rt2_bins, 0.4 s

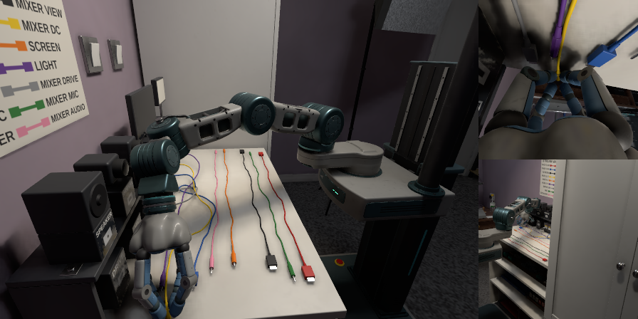R 645 423 25, -8 55 -83, -85 39 34, 14, tips 0 -17 158, 16 0 157, 0 17 157, -16 0 157. Base. Camera 553 721 430, -10 -91 -40, -99 10 1

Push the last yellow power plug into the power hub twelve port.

0 128 128 128 128 128 128 255 128 134 127 124 128 128 128 124 128 133 128 128 128 128 128
